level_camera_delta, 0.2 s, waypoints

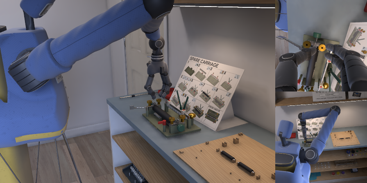R 82 485 1475, 0 100 1, 87 0 49, 25, tips 0 -26 176, 15 22 178, -15 22 178. Base. Camera 597, -1 30 95, 100 5 0

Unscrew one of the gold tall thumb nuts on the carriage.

R499500500500500500502t500501500i500502500m500502500 B500500500
